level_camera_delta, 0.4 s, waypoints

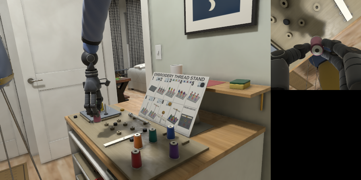R -217 289 893, 0 100 0, -20 0 -98, 23, tips 0 -23 175, 15 23 178, -15 23 177. Camera 422, -2 21 98, 100 8 0

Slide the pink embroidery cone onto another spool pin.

R496454587499500500485t500513495i500488496m500489497
